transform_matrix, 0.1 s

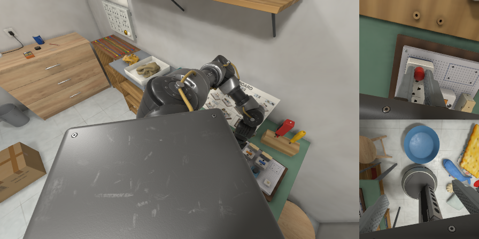R 310 -400 545, 0 0 -100, -64 -76 0, 110. L 417 363 99, 0 0 -100, 83 56 0, 18. Base. Head 80 52. Camera 64 74 823, 11 60 -79, 98 -17 0
right matrix: 0.765 -0.644 -0.004 0.310 -0.644 -0.765 0.001 -0.400 -0.004 0.002 -1.000 0.545; gripper: 0.110
left matrix: -0.562 0.827 -0.003 0.417 0.827 0.562 -0.002 0.363 0.000 -0.004 -1.000 0.099; gripper: 0.018
base: 0.000 0.000 0.000
head: 1.395 0.911

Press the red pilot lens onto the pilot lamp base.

right matrix: 0.765 -0.644 -0.005 0.310 -0.644 -0.765 0.002 -0.400 -0.005 0.001 -1.000 0.545
left matrix: -0.562 0.827 -0.003 0.454 0.827 0.562 -0.001 0.309 0.001 -0.003 -1.000 0.106; gripper: 0.000
